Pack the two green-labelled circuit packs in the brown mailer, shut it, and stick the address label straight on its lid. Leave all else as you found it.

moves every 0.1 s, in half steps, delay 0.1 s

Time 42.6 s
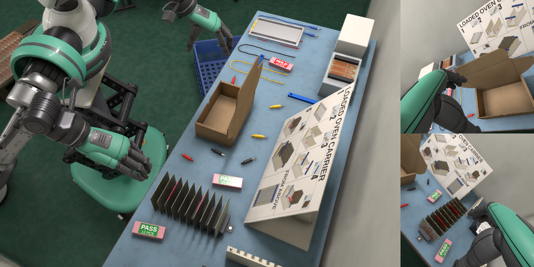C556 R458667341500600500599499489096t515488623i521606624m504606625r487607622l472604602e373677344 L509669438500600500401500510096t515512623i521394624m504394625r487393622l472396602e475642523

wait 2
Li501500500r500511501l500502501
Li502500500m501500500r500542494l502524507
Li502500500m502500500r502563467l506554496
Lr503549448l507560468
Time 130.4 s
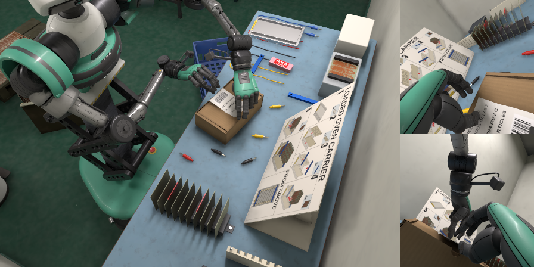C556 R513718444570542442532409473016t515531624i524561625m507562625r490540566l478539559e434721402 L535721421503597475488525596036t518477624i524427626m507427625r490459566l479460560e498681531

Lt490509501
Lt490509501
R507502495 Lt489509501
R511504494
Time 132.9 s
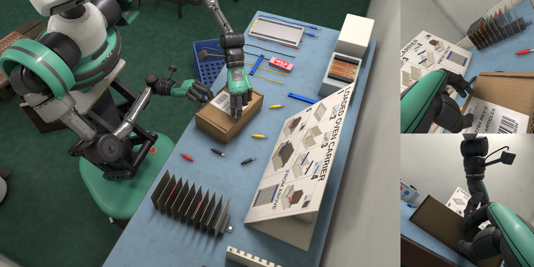C556 R508733444579550465546413479013t515533624i524561625m507560625r490540566l478539559e422727388 L530721425506597475488526596033t506475623i524427626m507427625r490459566l479460560e496680537

L466514526t508508502
L466514526t509509502
Rm500503502 L466514526t509511501
L468514528t509512501
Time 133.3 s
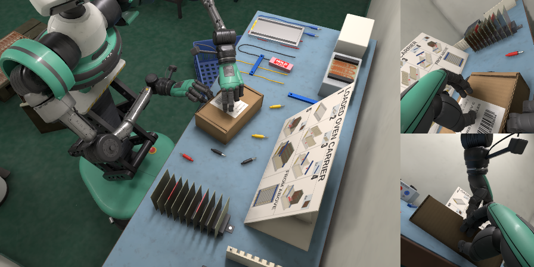C556 R508733444579550465546413479013t515532625i524561625m506560625r490540566l478539559e422727388 L523721430506596474488526596032t513474624i524427626m507427625r490459566l479460560e493680544

L471512525t507513501
L473512521t505513502
R493494505m500504502 L481500514t503513502
R480486516 L490482508t502513502
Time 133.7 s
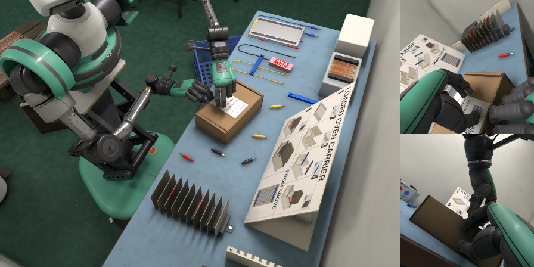C556 R508733444579550465546413479014t515532625i524561625m506560625r490540566l478539559e422727388 L518721434506597474488526596035t519477624i524427626m507427625r490459566l479460560e490679549

R473462523m501502500e507500507 L509460506t500510501
R473434523m500498499e513494507 L529438510t496498500e504476501
R478418518e517492507 L552434517t495492499
R483420515m500498499e516492509 L569442524t496492499
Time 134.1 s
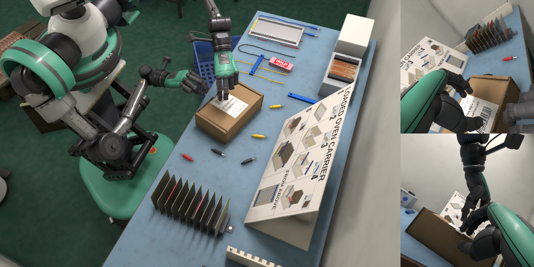C556 R502723449579550465546414479015t515533624i524561625m506563626r490540566l478539559e423727390 L521712436505597475488526596044t518486625i524427626m507427625r490459566l479460560e490676551

R487438512e514494509 L578452526
R490458508 L582452527
R495478503 L577454524
L565462521
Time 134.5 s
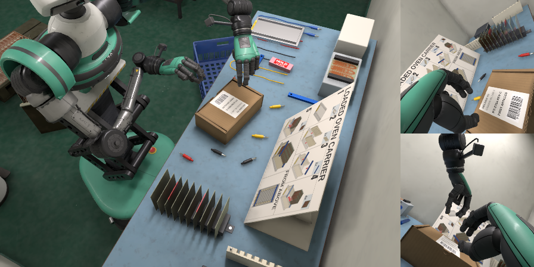C556 R500711451579550465546414479014t515533624i524561625m506561625r490540566l478539559e426726392 L538701442505597475488526596038t515480625i524427626m507427625r490459566l479460560e492673549

R500498500 L548472516
L531480510
L515490505500502500500
hold
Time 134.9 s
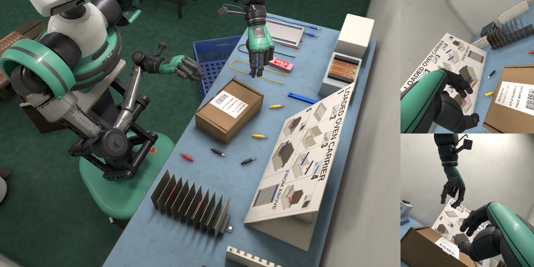C556 R500710451579550465546414479014t515533624i524561625m506561625r490540566l478539559e426725392 L547696445505597475488526596038t515480625i524427626m507427625r490459566l479460560e494672545

L500500500
hold
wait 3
R496498501
R493498503
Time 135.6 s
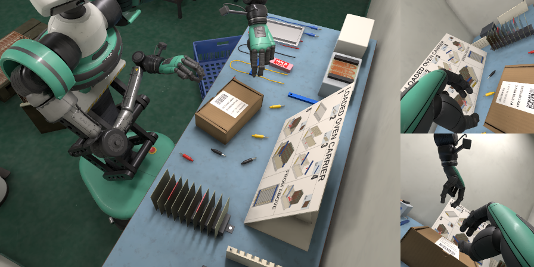C556 R500710451579550465546414479014t515533624i524561625m506561625r490540566l478539559e426725392 L547696445505597475489526596038t515480625i524427626m507427625r490459566l479460560e494672545

R495498503
hold
hold
hold
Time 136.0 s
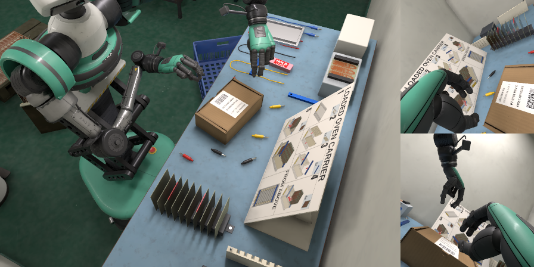C556 R499710451579550465546414479014t515533624i524561625m506561625r490540566l478539559e426726393 L547696445505597475488526596038t515480625i524427626m507427625r490459566l479460560e494672545

hold
hold
hold
hold
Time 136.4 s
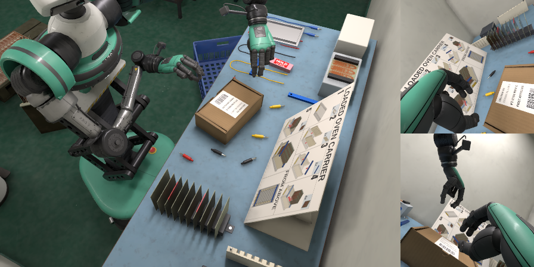C556 R499710451579550465546414479014t515533624i524561625m506561625r490540566l478539559e426726393 L547696445505597475488526596038t515480625i524427626m507427625r490459566l479460560e494672545

hold
hold
hold
hold
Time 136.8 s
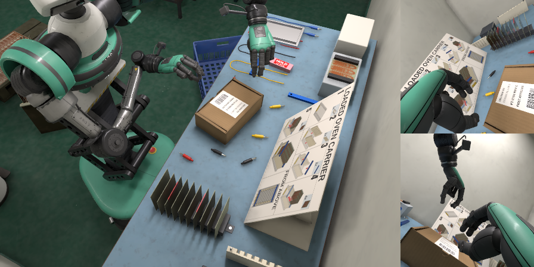C556 R499710451579550465546414479014t515533624i524561625m506561625r490540566l478539559e426726393 L547696445505597475488526596038t515480625i524427626m507427625r490459566l479460560e494672545

done
